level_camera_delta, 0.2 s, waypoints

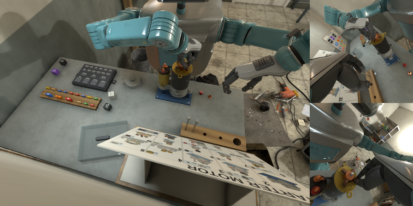R 108 420 426, 6 100 3, 87 -7 49, 0, tips 15 37 124, 16 55 125, 7 45 63. L 252 406 297, 0 100 0, 100 0 -2, 36, tips 15 -21 124, 24 -72 125, 6 -72 125. Base. Camera 668, -3 85 52, 100 4 0

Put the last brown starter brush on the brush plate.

R500503501501504500500t503520492i504481491m500500500 L500501501500499500501t500500500i500500500m500500500 B499500500
